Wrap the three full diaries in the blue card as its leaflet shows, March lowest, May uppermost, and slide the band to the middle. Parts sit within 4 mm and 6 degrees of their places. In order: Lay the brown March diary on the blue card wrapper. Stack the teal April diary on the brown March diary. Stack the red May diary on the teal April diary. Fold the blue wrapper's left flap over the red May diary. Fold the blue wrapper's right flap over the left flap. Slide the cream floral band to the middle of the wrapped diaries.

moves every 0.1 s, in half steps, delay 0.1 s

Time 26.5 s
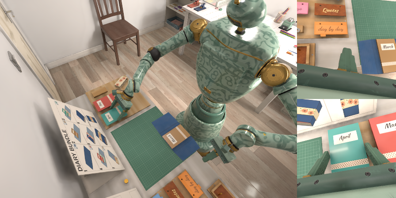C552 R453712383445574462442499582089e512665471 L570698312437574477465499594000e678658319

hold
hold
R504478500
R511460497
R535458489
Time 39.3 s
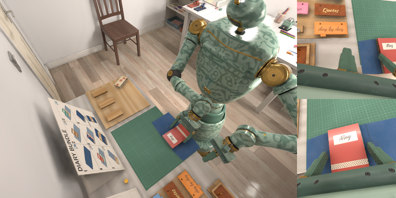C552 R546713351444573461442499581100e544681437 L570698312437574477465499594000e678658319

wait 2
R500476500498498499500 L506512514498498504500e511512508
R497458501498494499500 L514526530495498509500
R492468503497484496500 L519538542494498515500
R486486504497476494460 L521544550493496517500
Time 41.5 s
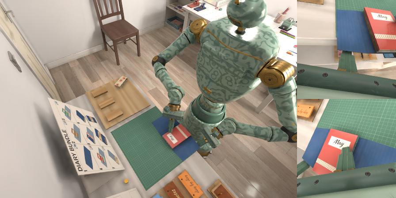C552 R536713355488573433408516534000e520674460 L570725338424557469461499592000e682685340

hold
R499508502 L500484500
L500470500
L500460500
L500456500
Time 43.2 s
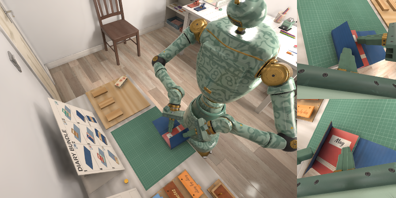C552 R536713355488573433408516534000e520674460 L551706347422562504494487599000e663678326

L488520510503506499500
L493520510
L496518507
L498514504
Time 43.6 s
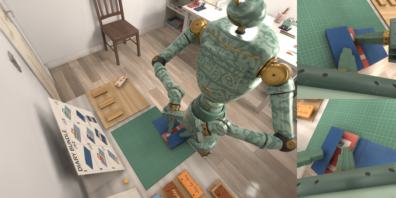C552 R536713355488573433408516534000e520674460 L548710350422562508498485599000e661680327

L500514500
L500514500
L500512500
hold
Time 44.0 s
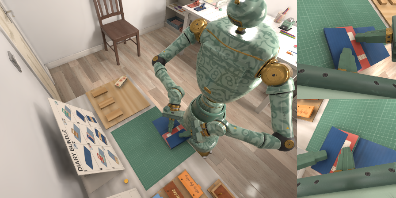C552 R536713355488573433407516534000e520674460 L548711350422562508498485599000e661680328

L501512498
hold
hold
R500500500504506497500
R501490498504512497500
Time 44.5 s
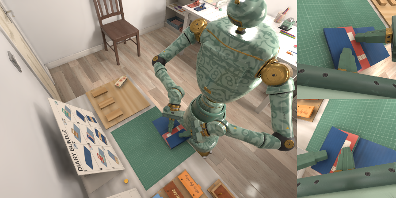C552 R536713355487574434408516536000e520674460 L548711350421561508498485599000e662680328

R499486488501510498500
R496486478
R492492464
R491498457
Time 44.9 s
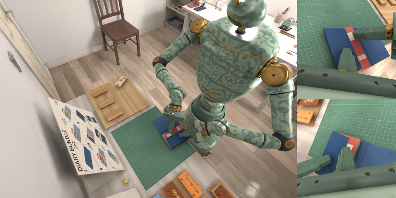C552 R535710350484574434410517540000e522672455 L548711350421561508498485599000e662680328

R493508469
R498514487 L503510499
R499514497 L502502501500506496500
R500514500 L501494498499512497500
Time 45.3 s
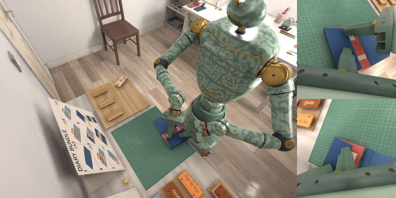C552 R535712346485574434410517540000e524672452 L548711350422562509500485599000e661679327

R500510500 L498488487493512501500
L497488476485510503500
L498494465479508505500
L496500460478508507500
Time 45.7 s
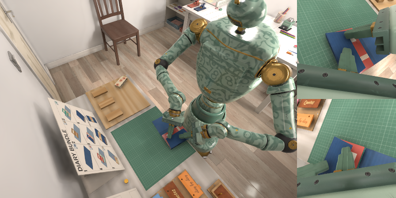C552 R535713346484574434410517540000e524672452 L548710345422561509508496600000e662675324

L496506473484506505500
R500508500 L498512487489504503500
R500498500 L501512494493502501500
R500488504 L502508496
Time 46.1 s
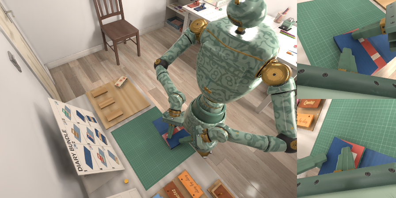C552 R535712346484574434410517540000e524672452 L547711341420560506512506599000e662675324

R500480522499504502500
R498480546498506504500
R501488571496512507500 L502506501
R504498588496516512500
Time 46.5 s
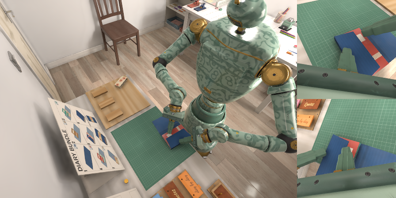C552 R535709356479572434412515545000e521674459 L547711341420560506512506599000e663675324

R506504596495518513500
R505504598494518511500
R505504598494520511500
R503506597495520513500e520536574
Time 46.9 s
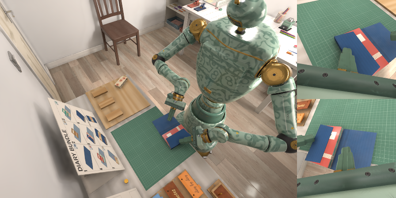C552 R536709377464567435418510556000e521680476 L547711341420560506512506599000e663675324

R503508597495520513500
R502516591495522513500
R494538567496522516500
R491558538498522517500
